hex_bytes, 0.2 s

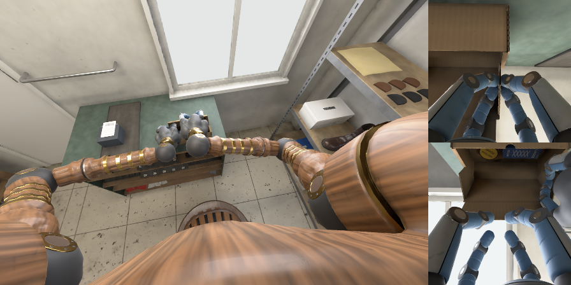R -111 599 474, -20 54 82, -78 -59 20, 34, tips 0 -27 179, 27 0 178, 0 27 179, -27 -1 178. L -259 720 501, -20 56 81, -58 60 -56, 5, tips 0 13 178, 12 0 178, 1 -12 178, -12 0 178. Base. Camera 840, 0 87 50, 100 0 0

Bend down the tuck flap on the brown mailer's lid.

80981E807800800800D2E8008008008008008008008008008008008007FD804803800800800FFF800800800800800800800800800800800800800800800
